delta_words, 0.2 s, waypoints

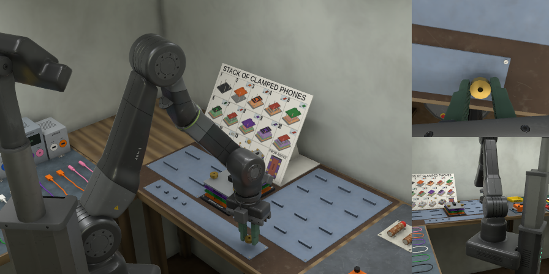R 50 1006 1281, 0 100 0, 81 0 -59, 25. Camera 1038, -3 47 88, 100 7 0

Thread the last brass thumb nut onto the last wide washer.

R up 40 away 1 ccw 20 close 9
